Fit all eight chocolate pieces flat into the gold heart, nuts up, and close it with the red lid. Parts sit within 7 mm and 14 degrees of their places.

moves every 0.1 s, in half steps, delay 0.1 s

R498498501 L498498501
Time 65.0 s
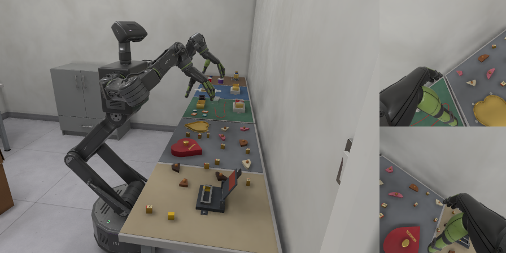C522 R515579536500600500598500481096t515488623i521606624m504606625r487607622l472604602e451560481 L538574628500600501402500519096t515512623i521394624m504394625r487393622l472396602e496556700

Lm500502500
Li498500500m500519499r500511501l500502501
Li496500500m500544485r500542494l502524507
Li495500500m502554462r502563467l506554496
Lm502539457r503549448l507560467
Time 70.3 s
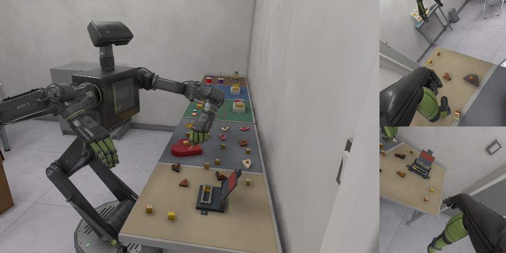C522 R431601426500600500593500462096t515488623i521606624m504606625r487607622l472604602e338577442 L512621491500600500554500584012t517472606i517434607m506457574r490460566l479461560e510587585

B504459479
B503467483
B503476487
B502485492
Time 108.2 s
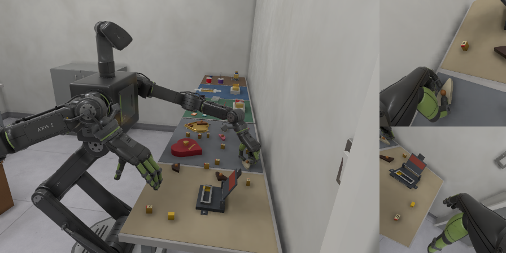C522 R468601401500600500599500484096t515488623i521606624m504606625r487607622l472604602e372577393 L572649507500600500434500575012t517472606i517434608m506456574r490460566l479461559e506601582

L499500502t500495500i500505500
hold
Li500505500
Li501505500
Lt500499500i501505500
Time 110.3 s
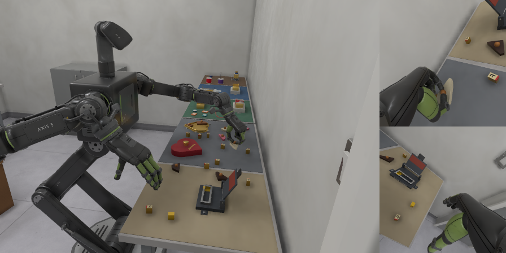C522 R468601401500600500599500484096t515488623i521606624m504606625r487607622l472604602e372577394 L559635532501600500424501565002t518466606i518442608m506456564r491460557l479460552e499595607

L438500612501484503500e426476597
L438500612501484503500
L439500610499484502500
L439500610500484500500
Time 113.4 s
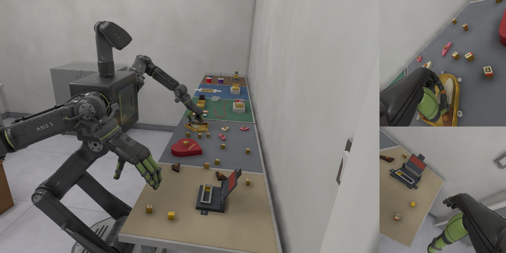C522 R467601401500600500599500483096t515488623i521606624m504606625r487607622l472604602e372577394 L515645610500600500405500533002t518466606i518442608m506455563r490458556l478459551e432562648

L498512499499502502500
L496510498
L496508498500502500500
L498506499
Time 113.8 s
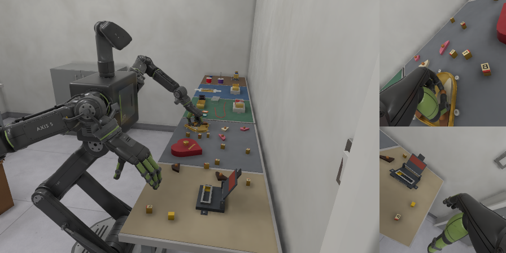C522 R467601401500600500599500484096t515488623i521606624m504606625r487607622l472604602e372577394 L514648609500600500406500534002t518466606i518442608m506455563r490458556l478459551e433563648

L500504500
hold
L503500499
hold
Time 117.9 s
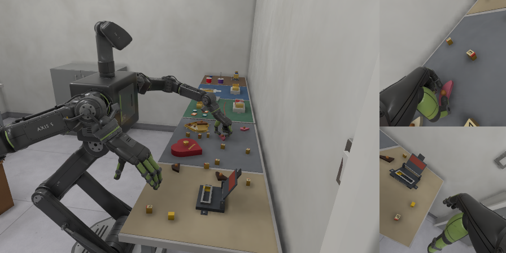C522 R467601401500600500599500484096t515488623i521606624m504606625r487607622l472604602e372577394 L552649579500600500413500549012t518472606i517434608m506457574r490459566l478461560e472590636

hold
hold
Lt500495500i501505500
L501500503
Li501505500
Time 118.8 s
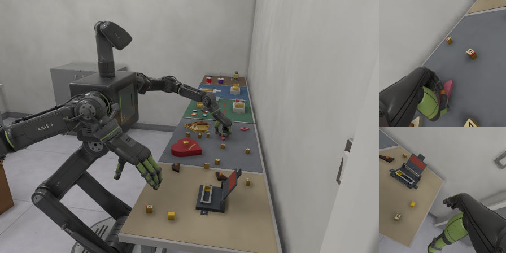C522 R467601401500600500599500484096t515488623i521606624m504606625r487607622l472604602e372577394 L553649579500600500413500549003t518467606i518442609m506456574r490459566l478461560e472590636

Lt500498498i500503497m500500498r500500498l501500498
Lt501495497i501505496m500500497r500500497
Li501505498m500500497r500500497l501500497
L500498500t500495498i501506498m500500497r500500497
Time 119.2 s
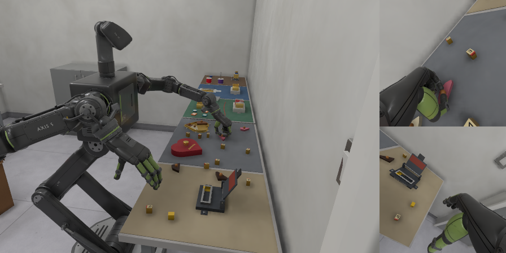C522 R467601401500600500599500484096t515488623i521606624m504606625r487607622l472604602e372577394 L553649579500600500413500549002t518466606i518442607m506456572r490459564l479461558e472590636

L500490500m500500497r500500497l501500498
L499480502500504500500m500500497r500500497l501500498
L491464509499510497500m500500497r500500497l500500498
L481452520501520498500
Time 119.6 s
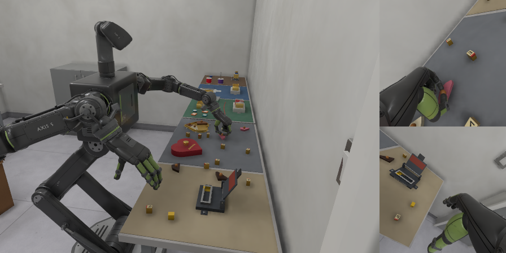C522 R467601401500600500599500483096t515488623i521606624m504606625r487607622l472604602e372577394 L552647579500600500414500551002t518466606i518442608m506456568r490460560l479461555e472590636

L468454533500534500500m500500497r500499497l500500498
L457464543499546502500
L447480554500556500500m500500497l500499498
L441492560500564500500
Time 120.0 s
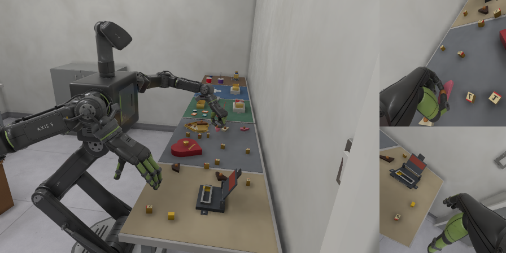C522 R467601401500600500599500484096t515488623i521606624m504606625r487607622l472604602e372577394 L544638587500600500431500573002t518466606i518442608m506456565r490459557l479460553e465584641

L441500562500566500500m500499498r499499499l500499499
L443504557500564500500
L452512548500554500500
L461518539499542502500r500499499l500499499
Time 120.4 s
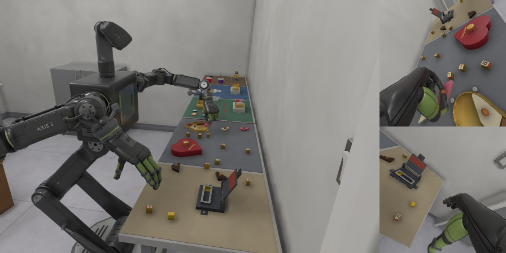C522 R467601401500600500599500484096t515488623i521606624m504606625r487607622l472604602e372577394 L532638600501600500472500596002t518466606i518442608m506455562r490458557l478459552e458581644

L474518525501528503500
L487514514502516501500
L496506505
hold
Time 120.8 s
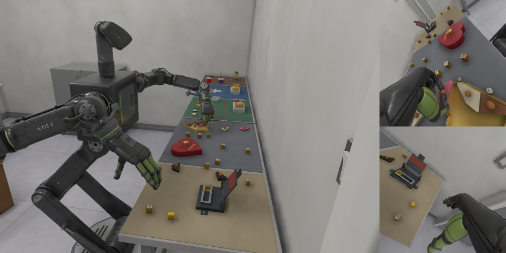C522 R467601401500600500599500483096t515488623i521606624m504606625r487607622l472604602e372577394 L527642605501600500490500600002t518466606i518442608m506455562r490457556l478458551e457581644

hold
L502506501
L502512501
L503516499
L501516498
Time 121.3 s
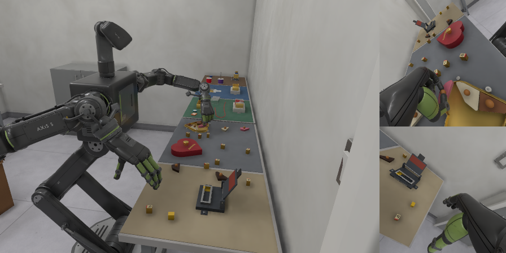C522 R467601401500600500599500484096t515488623i521606624m504606625r487607622l472604602e372577394 L527643605500600500490500600002t518466606i518442608m506455562r490457556l478458551e457581644

L500516500
L501514498500502500500
L503512495500506500500
L503510495500510500500
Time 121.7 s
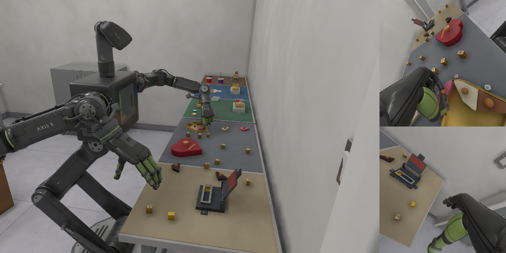C522 R467601401500600500599500484096t515488623i521606624m504606625r487607622l472604602e372577394 L527647605500600500491500600002t518466606i518442608m506455562r490457556l478458551e458582644

L502508496500508500500
L502506496
hold
hold
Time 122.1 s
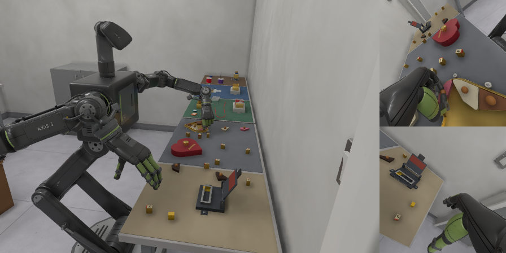C522 R467601401500600500599500484096t515488623i521606624m504606625r487607622l472604602e372577394 L527649604500600500496500600002t518466606i518442608m506455562r490457556l478458551e460584643

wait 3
L500500500t500496498
Lt500498499i500503498
L500498500t500501500i500499500
L500496500t500503500i500497500
L500492500t500505502i499496500
L503488499t500507501i499492499m500501504r500502502l500501501
L513480502500496500500t499503500i499494500m500502507r500502506l501502505
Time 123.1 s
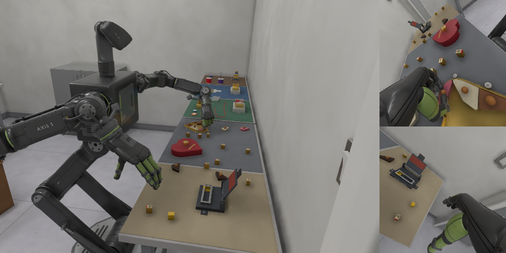C522 R467601401500600500599500483096t515488623i521606624m504606625r487607622l472604602e372577394 L527648604500600500496500600006t518468606i518440608m506455562r490457556l478458551e460584643

L525476503500490500500i500497500m500501509r500500505l500501504
L547482505500480500500r500500503l500501503
L569490509500470500500m500499504r500500502l501502503e537508485
L592496512500462500500r500500502l501501503e550514475
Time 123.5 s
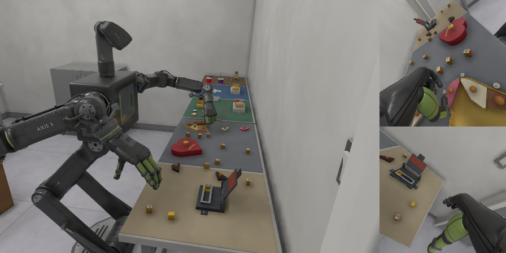C522 R467601401500600500599500484096t515488623i521606624m504606625r487607622l472604602e372577394 L533644605500600500488500599012t517472606i518434608m506457571r490459561l478460555e462584642

L605498513500456500500m500500502r500500502
L596502514500458500500r500500502l500500502
L579502512500464500500r500500502
L555504507501476498500r500500502l500500501
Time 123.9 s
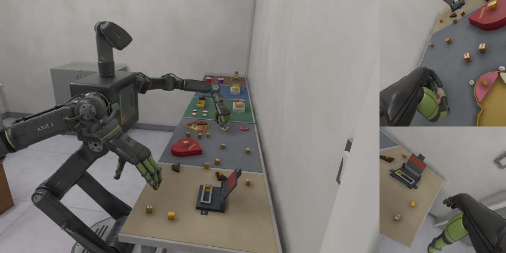C522 R468601401500600500599500483096t515488623i521606624m504606625r487607622l472604602e372577393 L553644608499600499459500591012t517472606i518434608m506457574r490459564l478461558e473588636

L531504504501486498500
L514500503r500501501
hold
hold
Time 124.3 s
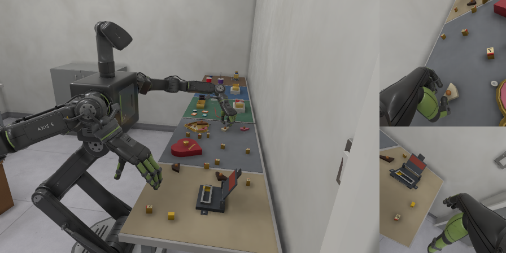C522 R468601401500600500599500484096t515488623i521606624m504606625r487607622l472604602e372577393 L562645609500600499448501585012t517472606i518434608m506457574r490459566l478461559e478590632

hold
L496506498
L493514496
L494516495
L495514496
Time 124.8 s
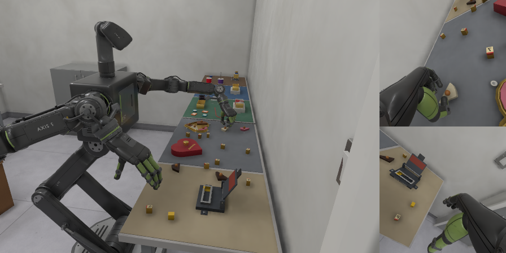C522 R468601401500600500599500484096t515488623i521606624m504606625r487607622l472604602e372577393 L561646608500600500448500585012t517472606i518434608m506457574r490460566l478461559e477590632

L497510496
L498508499
hold
hold
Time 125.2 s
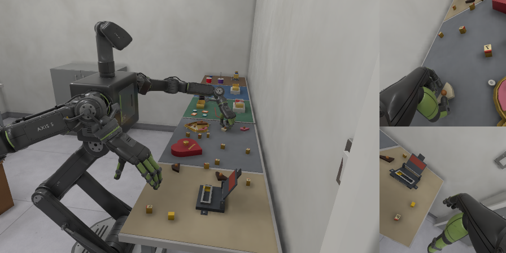C522 R468601401500600500599500484096t515488623i521606624m504606625r487607622l472604602e372577393 L560649608500600500448501585012t517472606i518434608m506457574r490460566l478461559e477591632

hold
L500500500t500495500i500505500
L500502500
Lt501496500i501505500
Li501505500
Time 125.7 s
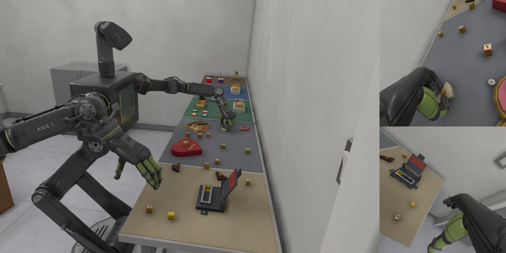C522 R467601401500600500599500484096t515488623i521606624m504606625r487607622l472604602e372577393 L560649608500600500448501585007t517469607i518437608m506457574r490460566l478461559e477591632

Lt500499500i500505500
Lt500498500i500505500
Lt500500499i500501499
Lt501498497i501503497m500500498r500499498l501499499
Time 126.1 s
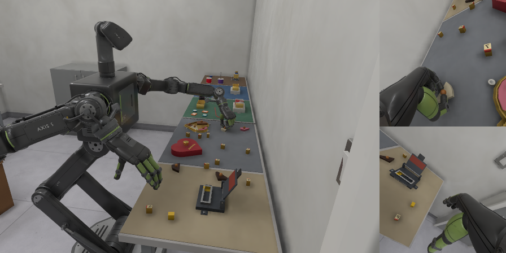C522 R467601401500600500599500484096t515488623i521606624m504606625r487607622l472604602e372577393 L560649608500600499448501585003t517467607i518442609m507457574r490460566l478461559e477591632

Lt501495497i501505496m500500497r500500497l501499497
L498498499500498500500m500500497r500500497
Lt500495498i501506498m500500497r500500497l501500497
Lm500500497r500500497
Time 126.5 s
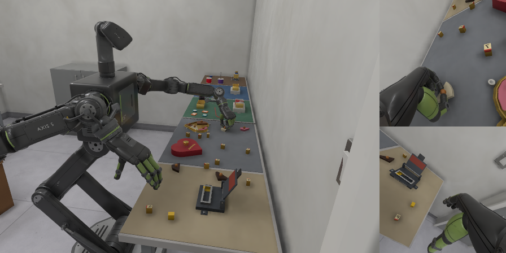C522 R468601401500600500599500484096t515488623i521606624m504606625r487607622l472604602e372577393 L560649608500600499447501585002t518466605i518442607m507457571r490460563l479460557e477591632

Lm500500497r500500497l500500498
L500490500t500495498m500500497r500500497l500500498
L497482501500496500500
L492468503502484501500m500500497r500499497l500499498
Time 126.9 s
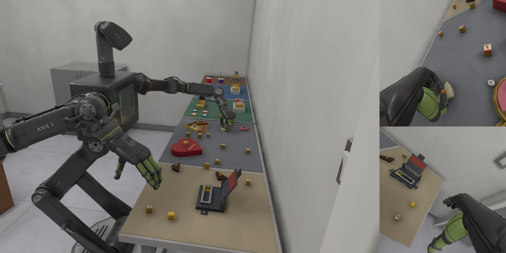C522 R468601401500600500599500484096t515488623i521606624m504606625r487607622l472604602e372577393 L560649608500600499447500585001t518466606i518442608m507456568r490460560l479460554e477591633

L486458506500472500500
L477462511500458500500
L469476514500444500500m500499498r499499499l500499499
L464490514499436502500
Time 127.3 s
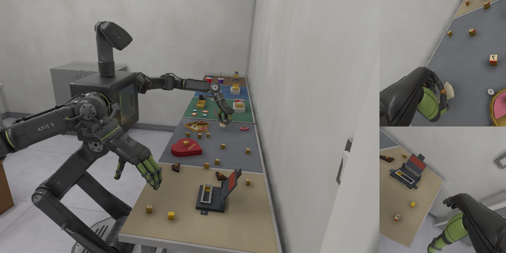C522 R468601401500600500599500484096t515488623i521606624m504606625r487607622l472604602e372577393 L557642609500600500431500572001t518466606i518442608m507456565r490459557l478459552e469586638

L464496514499432502500
L464498514499430502500m500499499r500498499
L463498513497430501500
L464500514497430501500
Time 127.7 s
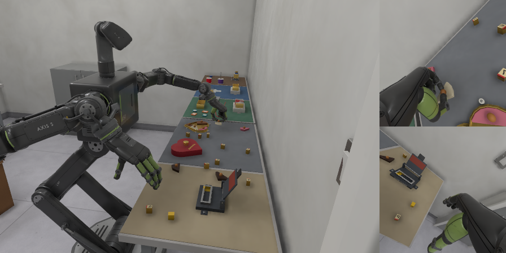C522 R467601401500600500599500483096t515488623i521606624m504606625r487607622l472604602e372577393 L549640613500600501405499530002t518466606i518442608m507455563r490458556l478459551e457579644

L465500516500430500500
L465500516500430500500
L466498515500430500500
L468498515499430502500
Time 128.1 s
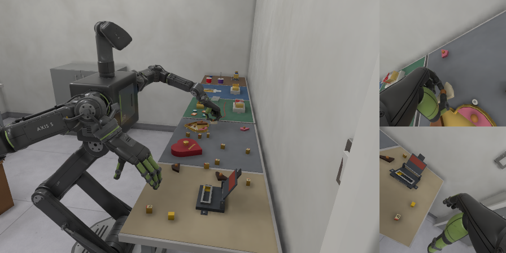C522 R467601401500600500599500484096t515488623i521606624m504606625r487607622l472604602e372577393 L541641616500600500402500478002t518466606i518442608m507455563r490457556l478459551e451576646

L465500516499428502500
L465500516499428502500
L466500515501432503500
L471504513501440503500
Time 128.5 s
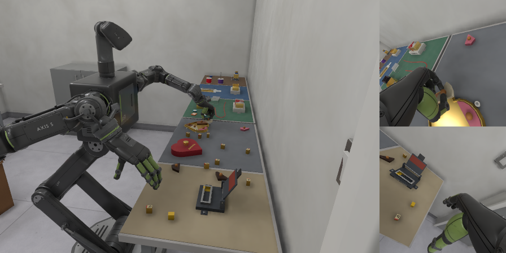C522 R467601401500600500599500484096t515488623i521606624m504606625r487607622l472604602e372577393 L533640619501600500427500432002t518466606i518442608m507455563r490457556l478459551e452577646

L478506509499452502500
L484504505499466502500
L489504504499480502500
hold
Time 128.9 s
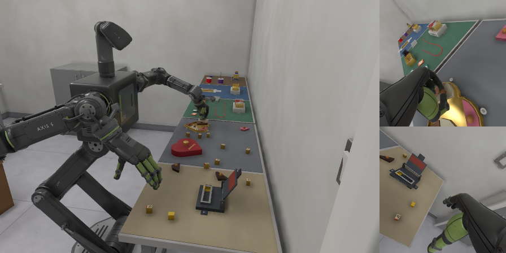C522 R467601401500600500599500484096t515488623i521606624m504606625r487607622l472604602e372577393 L528641622501600500456500410002t518466606i518442608m507455563r490457556l478459551e456580644

L499500502502498501500
L500498500502498501500
hold
hold
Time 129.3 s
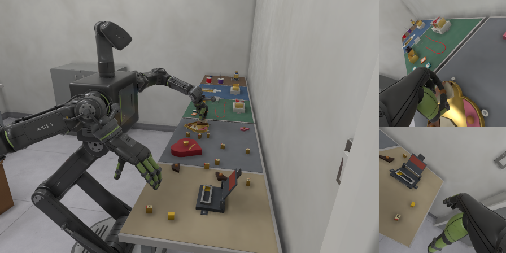C522 R467601401500600500599500484096t515488623i521606624m504606625r487607622l472604602e372577393 L527641622500600500460500408002t518466606i518442608m507455563r490457556l478459551e457580644

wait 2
L504506500500498500500
L505512498500494500500e513498497
L504516497e511498496
L504514497e505502498
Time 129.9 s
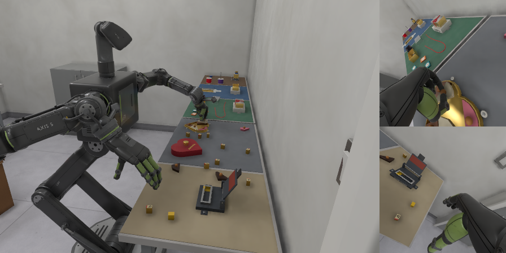C522 R467601401500600500599500483096t515488623i521606624m504606625r487607622l472604602e372577393 L527643622500600500462500407002t518466606i518442608m507455563r490457556l478459551e458581644

L500516500e501510498
L500514500e500506500
L503514504
L506510505
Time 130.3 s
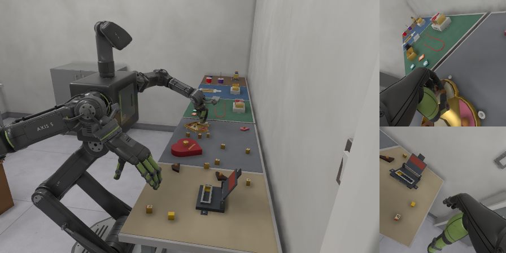C522 R467601401500600500599500484096t515488623i521606624m504606625r487607622l472604602e372577394 L528646622500600500463500407002t518466606i518442608m507455563r490457556l478459551e459582643

L504510502
L502506501
hold
L500500500i501507496
